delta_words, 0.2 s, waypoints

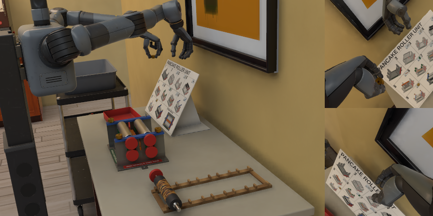R 48 351 1903, -33 93 -13, 82 36 45, 27, tips 17 25 124, 25 69 125, 6 69 124, -15 69 121. L -75 376 2073, 0 100 0, -100 0 -9, 16, tips 16 -28 123, 25 -60 124, 6 -62 124, -14 -43 56. Base. Camera 666, -2 31 95, 100 8 0

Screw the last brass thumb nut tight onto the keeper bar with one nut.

R right 0 close 1t500500500i500499500m500500500r500500500 L left 1 down 17 near 63 cw 3 close 15t502481494i499508497m500508496r500500500 B500500500
